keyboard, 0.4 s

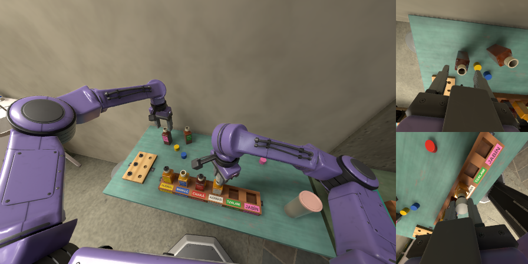R 80 456 213, 0 100 0, 45 0 -90, 28. L -176 482 503, 0 100 0, 95 0 -31, 60. Base. Head 5 46. Camera 1361, 0 72 69, 100 0 0

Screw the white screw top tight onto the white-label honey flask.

R> d1 f20 e2 x10 L> f47 s1
